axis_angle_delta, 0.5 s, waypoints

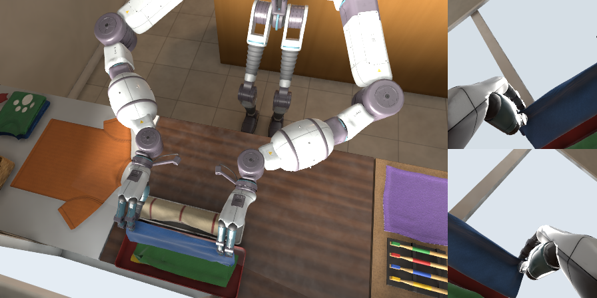R 1012 -251 968, 76 0 -65, 65 1 76, 0, tips 22 57 152, 29 75 154, 6 70 153. L 1011 41 965, 76 1 -65, -65 0 -76, 0, tips 22 -55 150, 29 -72 154, 6 -69 153. Base. Camera 1102 118 1812, -42 -17 -89, -26 96 -7

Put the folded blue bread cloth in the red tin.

right position: 6.0 -0.7 -2.8; rotation: -0.37 -0.74 -0.57 0.2; thumb: 0.3 2.4 -1.2; index: 0.0 -1.8 -0.7; middle: 0.0 -0.6 -0.3
left position: 6.0 -0.4 -2.8; rotation: 0.04 -0.99 0.09 0.2; thumb: 0.3 -1.8 -0.8; index: -0.1 1.9 -0.7; middle: 0.0 0.6 -0.3
base: 0.0 0.0 0.0
